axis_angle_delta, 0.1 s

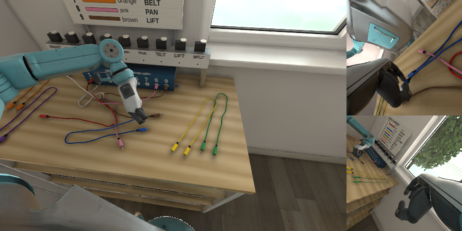R 433 -303 255, 16 23 -96, 76 59 27, 10, tips 17 29 106, 18 65 107, 6 44 74. L 430 246 32, 14 -24 -96, 73 68 -7, 1, tips 18 -35 106, 19 -57 108, 6 -44 68. Base. Camera 182 28 449, 56 23 -79, 38 -92 0

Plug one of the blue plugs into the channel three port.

right position: 0.0 0.0 0.0; gripper: 1.1; thumb: 0.0 0.0 0.0; index: 0.0 0.0 0.0; middle: 0.0 0.0 0.0
left position: 0.0 0.0 1.1; rotation: -0.50 0.80 -0.33 0.1; gripper: 0.0; thumb: 0.0 -0.5 -0.3; index: 0.1 0.5 -0.3; middle: 0.0 0.0 -0.3
base: 0.0 0.0 0.0
